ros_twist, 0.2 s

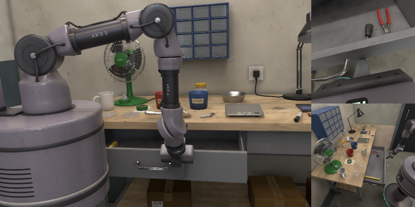R 271 -353 29, 51 0 -86, -1 -100 0, 0. Camera -740 -514 520, 95 23 -21, 22 -97 -6

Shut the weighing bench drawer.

twist: {linear: {x: 0.234, y: -0.002, z: -0.010}, angular: {x: 0.01, y: -0.55, z: 0.00}}
gripper: {position: 0.000}
